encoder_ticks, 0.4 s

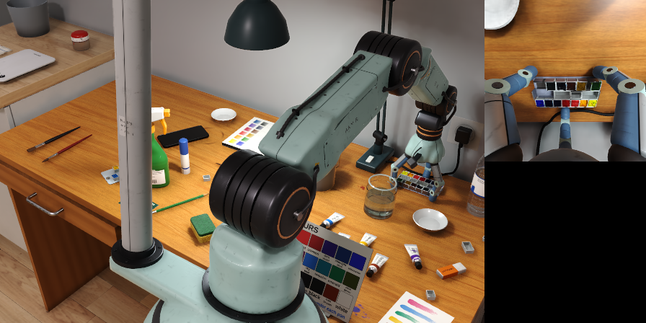R joints 5 63 58 1 51 -64, 629 -53 765, 0 0 -100, 52 85 0, 96, tips 0 -56 147, 48 28 147, -48 28 147. Torso joints 271. Base. Camera -570 -357 1615, 67 49 -56, 58 -82 -1
2100,2761,2709,2058,2633,1323,96,0,-56,147,48,28,147,-48,28,147,271,0,0,2048

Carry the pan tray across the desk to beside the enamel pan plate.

2100,2762,2708,2057,2634,1323,72,0,-44,147,38,22,147,-38,22,147,271,0,0,2048
